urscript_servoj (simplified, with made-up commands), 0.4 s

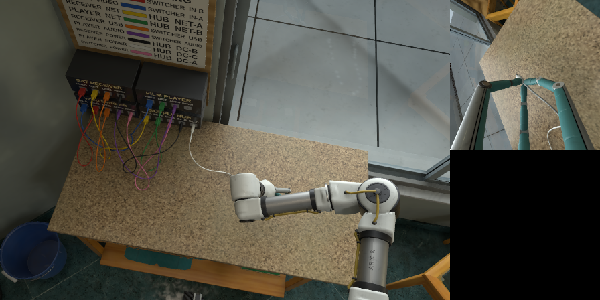R joints 92 15 -118 112 72 -99 -8, 520 -104 144, 24 -54 -81, -23 77 -59, 6, tips 0 -14 200, 7 1 199, -7 1 199. Torso joints 447. Base. Camera 43 148 1419, 45 -2 -89, 12 -99 8
servoj([1.6068, 0.2647, -2.0650, 1.9579, 1.2493, -1.7318, -0.1340])
rq_move(246)
set_thumb([0.000, -0.014, 0.200])
set_index([0.007, 0.001, 0.199])
set_middle([-0.007, 0.001, 0.199])
set_torso([0.447])
set_base([0.000, 0.000, 0.0000])

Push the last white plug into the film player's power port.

servoj([1.7001, 0.2611, -1.9894, 2.0955, 1.1550, -1.6506, -0.2656])
rq_move(249)
set_index([-0.006, 0.000, 0.195])
set_middle([0.005, -0.001, 0.195])
set_torso([0.450])
